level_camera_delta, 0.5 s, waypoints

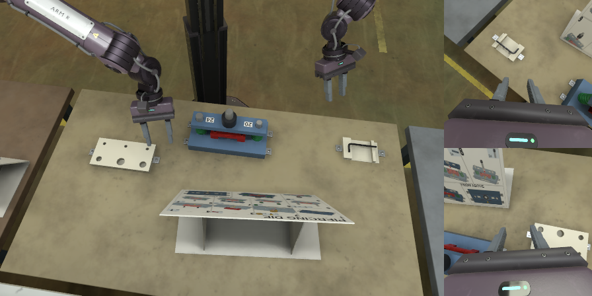R -185 748 420, 7 87 -49, -99 0 -14, 51. L 353 748 583, 22 86 -46, -90 0 -43, 40. Base. Camera 902, 0 89 47, 100 1 0

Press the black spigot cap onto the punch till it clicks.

R502500498500500500500 L500500500 B500500500
